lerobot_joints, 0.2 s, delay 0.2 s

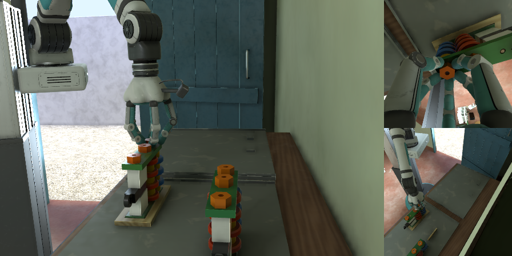R joints 64 41 93 0 45 124, 315 -520 151, 0 0 -100, -99 15 0, 27, tips 0 -25 146, 22 -6 146, 12 16 145, -10 17 145, -22 -3 145. Torso joints 771. Base. Camera 213 -1340 358, 24 95 -22, 97 -25 -3
{"j1.pos": 63.9, "j2.pos": 41.0, "j3.pos": 93.5, "j4.pos": 0.1, "j5.pos": 45.3, "j6.pos": 124.4, "grip.pos": 17, "thumb_x.pos": 0.0, "thumb_y.pos": -25.2, "thumb_z.pos": 146.3, "index_x.pos": 21.7, "index_y.pos": -5.6, "index_z.pos": 146.1, "middle_x.pos": 11.9, "middle_y.pos": 16.1, "middle_z.pos": 145.0, "ring_x.pos": -9.8, "ring_y.pos": 16.8, "ring_z.pos": 145.5, "little_x.pos": -22.4, "little_y.pos": -2.9, "little_z.pos": 145.5, "t1.pos": 771.3, "forward.pos": 0.0, "left.pos": 0.0, "turn_left.pos": 0.0}

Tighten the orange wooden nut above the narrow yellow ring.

{"j1.pos": 64.0, "j2.pos": 37.9, "j3.pos": 93.9, "j4.pos": 0.1, "j5.pos": 47.9, "j6.pos": 124.3, "grip.pos": 43, "thumb_x.pos": 0.0, "thumb_y.pos": -43.5, "thumb_z.pos": 146.3, "index_x.pos": 40.1, "index_y.pos": -13.3, "index_z.pos": 146.0, "middle_x.pos": 24.4, "middle_y.pos": 34.0, "middle_z.pos": 146.4, "ring_x.pos": -25.5, "ring_y.pos": 33.7, "ring_z.pos": 145.9, "little_x.pos": -39.8, "little_y.pos": -12.3, "little_z.pos": 146.4, "t1.pos": 771.4, "forward.pos": -0.1, "left.pos": 0.2, "turn_left.pos": 0.0}
